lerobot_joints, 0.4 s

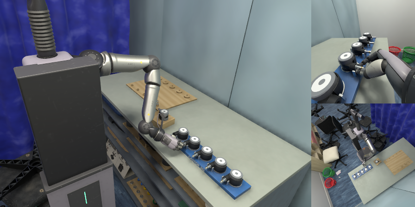R joints 122 95 -62 113 19 70 110, -203 -474 47, -5 -82 -57, -100 6 0, 1, tips 12 29 104, 13 48 105, 6 37 54, -9 36 48. Torso joints 800. Base. Camera -814 129 763, 70 -50 -51, -56 -83 4
{"j1.pos": 121.6, "j2.pos": 94.7, "j3.pos": -61.6, "j4.pos": 113.1, "j5.pos": 18.7, "j6.pos": 69.8, "j7.pos": 109.8, "grip.pos": 1, "thumb_x.pos": 11.6, "thumb_y.pos": 29.3, "thumb_z.pos": 104.2, "index_x.pos": 13.4, "index_y.pos": 47.9, "index_z.pos": 105.1, "middle_x.pos": 5.5, "middle_y.pos": 37.3, "middle_z.pos": 53.9, "ring_x.pos": -8.7, "ring_y.pos": 35.6, "ring_z.pos": 47.9, "t1.pos": 799.7, "forward.pos": 0.0, "left.pos": 0.0, "turn_left.pos": 0.0}

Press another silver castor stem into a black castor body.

{"j1.pos": 121.5, "j2.pos": 95.4, "j3.pos": -61.6, "j4.pos": 113.8, "j5.pos": 18.3, "j6.pos": 71.3, "j7.pos": 110.2, "grip.pos": 0, "thumb_x.pos": 13.6, "thumb_y.pos": 36.6, "thumb_z.pos": 102.3, "index_x.pos": 14.3, "index_y.pos": 40.4, "index_z.pos": 102.4, "middle_x.pos": 5.4, "middle_y.pos": 37.2, "middle_z.pos": 54.6, "ring_x.pos": -8.7, "ring_y.pos": 35.7, "ring_z.pos": 47.8, "t1.pos": 799.7, "forward.pos": -0.2, "left.pos": -0.1, "turn_left.pos": 0.0}
